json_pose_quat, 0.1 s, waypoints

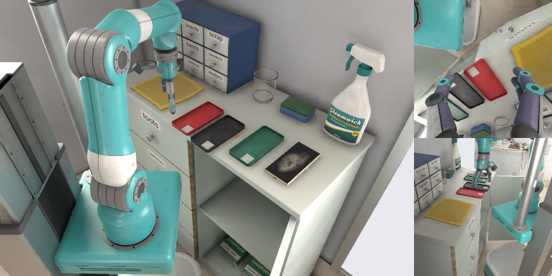R 147 292 958, -1 0 -100, -23 97 0, 96, tips 0 -56 123, 10 55 124, -10 55 124. Camera 271 -464 1478, -2 75 -66, 100 2 -1
{"arm": {"position": [0.147, 0.292, 0.958], "rotation": [0.004, 0.117, -0.993, -0.001], "gripper": 0.096, "thumb": [0.000, -0.056, 0.123], "index": [0.010, 0.055, 0.124], "middle": [-0.010, 0.055, 0.124]}}

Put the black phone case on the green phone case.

{"arm": {"position": [0.203, 0.274, 0.936], "rotation": [0.000, 0.227, -0.974, -0.001], "gripper": 0.085, "thumb": [0.000, -0.046, 0.124], "index": [0.010, 0.047, 0.125], "middle": [-0.010, 0.047, 0.125]}}
